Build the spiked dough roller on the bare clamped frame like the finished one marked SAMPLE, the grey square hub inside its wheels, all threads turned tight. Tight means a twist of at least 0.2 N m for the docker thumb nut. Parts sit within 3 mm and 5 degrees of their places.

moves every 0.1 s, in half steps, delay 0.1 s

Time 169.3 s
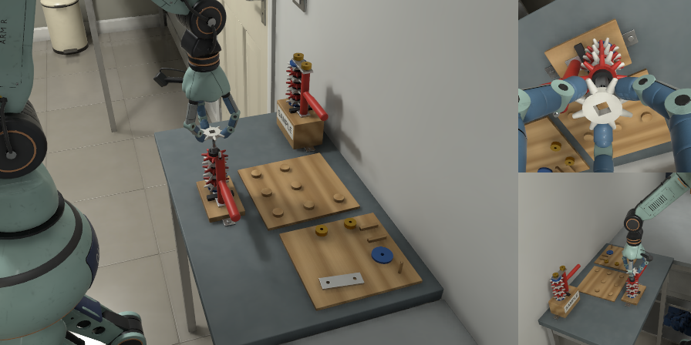C538 R475648479500600500560500580035t500475645i517508646m472515646e416530447

R503502499499498502500
R503506499501498503500
R503512499
R500518500
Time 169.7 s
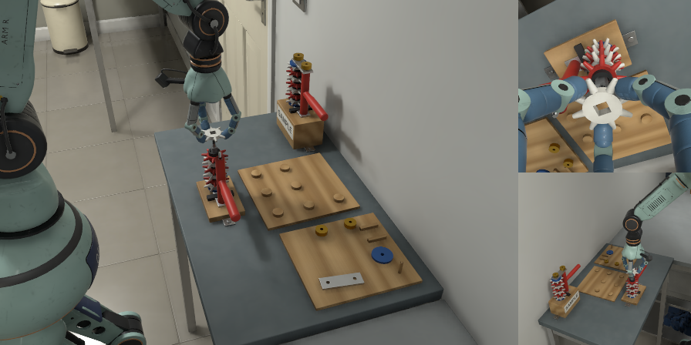C538 R475648479498600501559500581035t500475645i517508646m472515646e417530447

R500524500
R500528500
R500526500
R498520499
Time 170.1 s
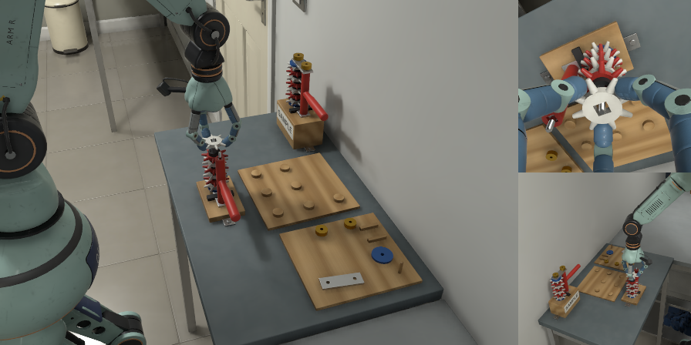C538 R475654479498600501559501581035t500475645i517508646m472515646e420531449

R498518499
R500516500
R502510501t500498500i500502499m504500499
Rt500493501i507506500m500502500
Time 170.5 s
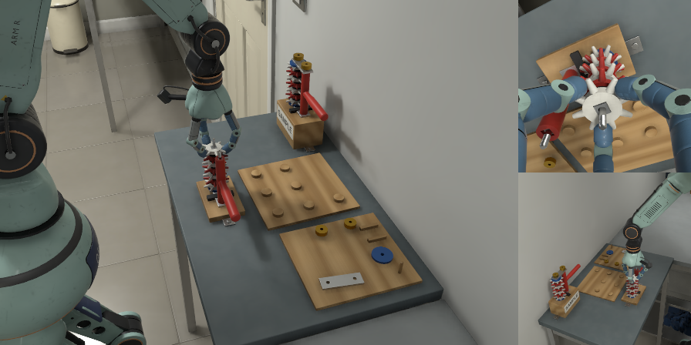C538 R475657479498600501559501581035t500475645i518508646m472515646e423532450

Rt500491501i512509501m498503500
Rt500493501i512509501m497503500
R500500500
Ri503502500
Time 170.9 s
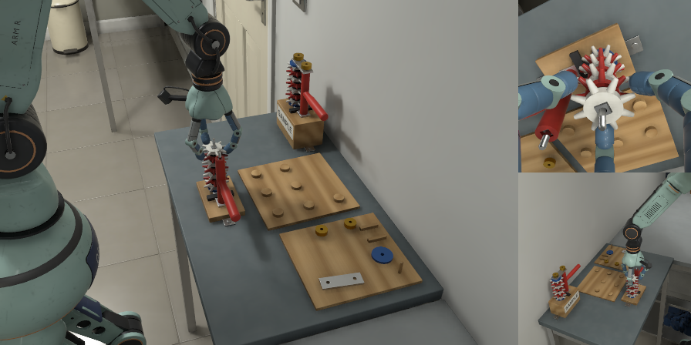C538 R475658479498600501559500581052t500466647i529517647m470517646e423533450

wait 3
Rt500497501i502501501m498501501
Rt500486503i511507503m489506503
Rt500473503i526515503m475514503
Rt500462500i533519500m466519500
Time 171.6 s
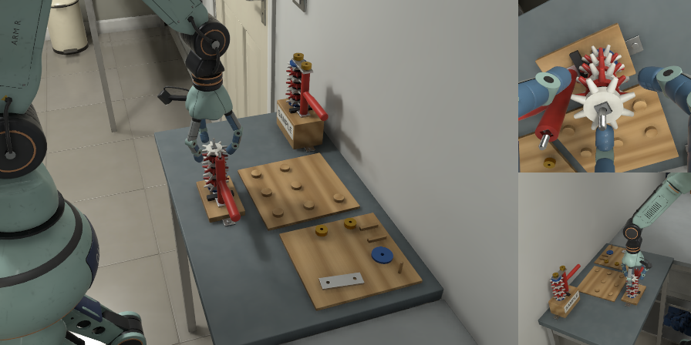C538 R475658479498600501559500581072t500456649i538522649m462522649e423533450

Rt500469497i528516496m472516497
Rm483510496
Rt500492498
hold
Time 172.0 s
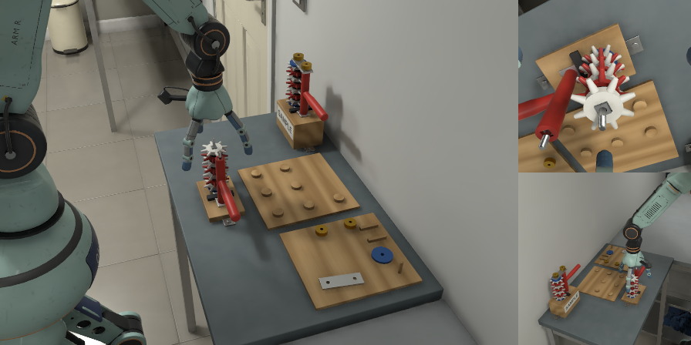C538 R475658479498600501559500581142t500420647i569540647m430540647e423533450

hold
hold
R500476500t500513500i489494500m510494500
R504452498
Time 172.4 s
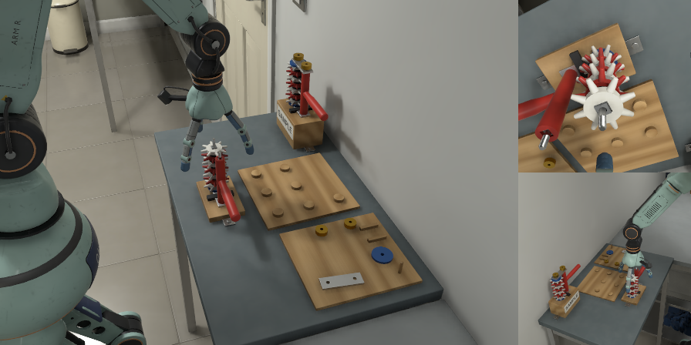C538 R475657479498600501559501581142t500418647i570540646m429541647e423533450

R521452485500496500500t500510499i490494500m509495500
R543468473498494499500t500506499i490494499m509495499
R562494465498492499500t500506500i490494500m510495500
R567516461500488500500t500506500i489494500m510494500
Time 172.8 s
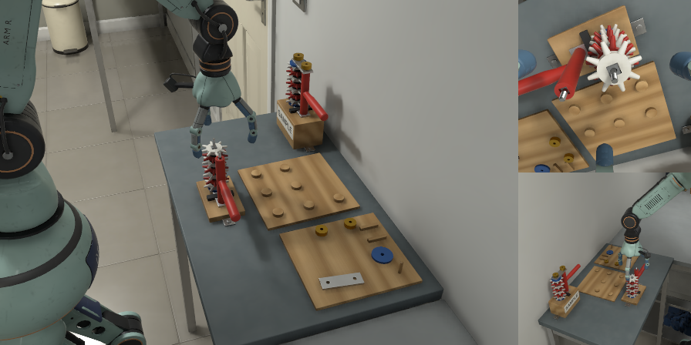C538 R481648475499600501556500583114t500433647i554532646m444533647e420531448

R569526458500488500500t500506500i489493500m510494500
R569528458498488499500t500507500i489494500m510494500
R568528460498488499500t500508500i489494497m510494500
R568528460499490497500t500509500i490494492m510494496
